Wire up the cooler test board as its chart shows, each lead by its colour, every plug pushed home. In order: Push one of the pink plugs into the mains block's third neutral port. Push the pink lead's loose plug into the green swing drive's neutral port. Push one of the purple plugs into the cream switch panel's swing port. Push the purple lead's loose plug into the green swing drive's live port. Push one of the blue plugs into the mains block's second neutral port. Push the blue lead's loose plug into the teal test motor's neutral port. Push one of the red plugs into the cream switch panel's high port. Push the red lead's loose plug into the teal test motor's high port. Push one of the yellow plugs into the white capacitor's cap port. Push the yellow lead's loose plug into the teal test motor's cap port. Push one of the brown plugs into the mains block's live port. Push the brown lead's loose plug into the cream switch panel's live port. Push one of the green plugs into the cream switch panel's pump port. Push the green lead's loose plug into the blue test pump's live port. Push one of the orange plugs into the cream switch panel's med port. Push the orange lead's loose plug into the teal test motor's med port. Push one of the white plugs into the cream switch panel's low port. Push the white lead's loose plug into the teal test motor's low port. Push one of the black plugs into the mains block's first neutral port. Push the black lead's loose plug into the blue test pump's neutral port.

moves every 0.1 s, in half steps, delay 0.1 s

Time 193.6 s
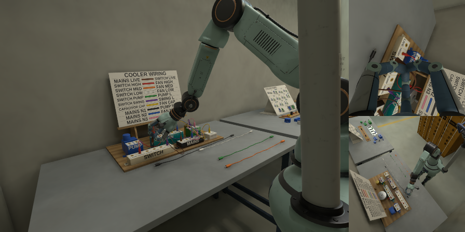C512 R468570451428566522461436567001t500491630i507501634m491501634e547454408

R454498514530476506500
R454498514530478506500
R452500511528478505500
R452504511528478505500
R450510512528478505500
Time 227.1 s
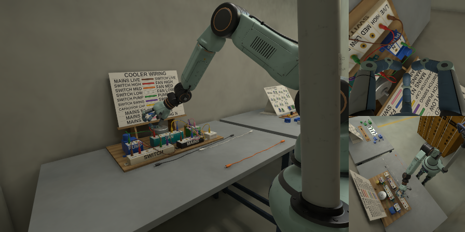C512 R462558475426562525453425546023t500480633i517509633m483509633e550457414

R559458487473526493500
R557460486473524493500
R562464484473524493500
R569470485473526493500
R571482484474526494500
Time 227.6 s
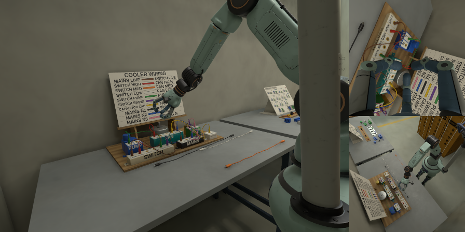C512 R479546471435571525464442573023t500480633i517509633m483509633e561444405

R574492482473526493500
R573504484473526493500
R573514484473528493500
R571524484473528493500
R569530485473526493500
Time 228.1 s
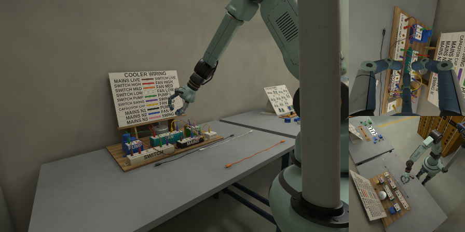C512 R499545466444580522483464592023t500480633i517509633m483509633e571437398

R567534484473526493500
R567534484473526493500
R569534485473526493500
R569534485474526494500
R567534484474526494500
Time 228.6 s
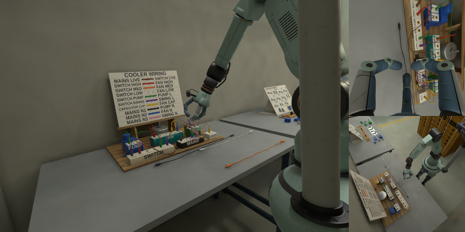C512 R518554461452587513507489599023t500480633i517509633m483509633e575437399

R567534484473526493500
R569534485473526493500
R567534484474526494500
R567534484473526493500
R566532486474524494500
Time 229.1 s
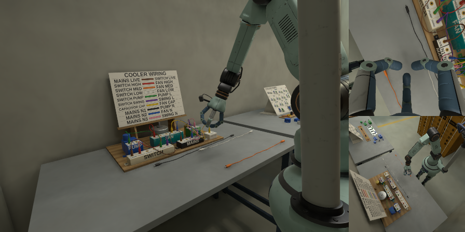C512 R537564456458591502532513594023t500480633i517509633m483509633e578438404

R567534484474526494500
R567536484473526493500
R565538483473526493500
R563540482474526494500
R553548481474526496500
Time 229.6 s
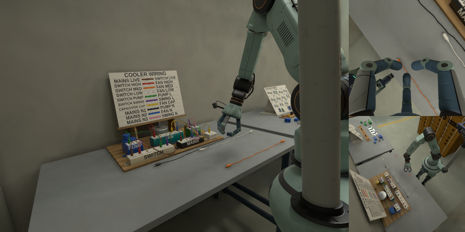C512 R556573451461592488555533577023t500480633i517509633m483509633e583442412

R541558480474526494500
R519564480476524495500
R499564480480520496500
R489556485486514497500
R486542488493508497500
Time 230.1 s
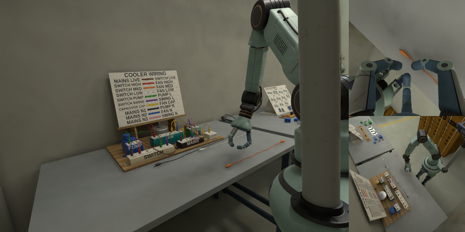C512 R564589445461589476571546553023t500480633i517509633m483509633e587453427

R490522494496504498500
hold
R500500500
hold
R498502499
